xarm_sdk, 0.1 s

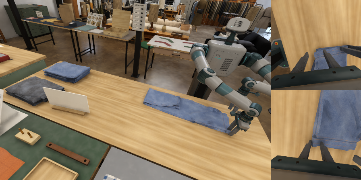R 658 99 837, -11 0 -99, -99 4 11, 38. L 475 124 890, 14 0 -99, 99 -4 14, 66. Base. Camera 1450 -450 1617, -77 -20 -61, -31 95 8
right.set_servo_cartesian([658.5, 99.3, 836.9, 174.0, -0.1, -92.2])
right.set_gripper_position(252)
left.set_servo_cartesian([475.1, 124.4, 890.1, 172.0, -0.1, 87.7])
left.set_gripper_position(441)
base.move(0.0, 0.0, 0.0)

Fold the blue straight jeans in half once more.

right.set_servo_cartesian([657.1, 99.0, 834.7, 173.4, 0.0, -92.2])
right.set_gripper_position(233)
left.set_servo_cartesian([475.4, 124.3, 890.0, 172.0, -0.1, 87.7])
base.move(0.1, 0.0, 0.0)
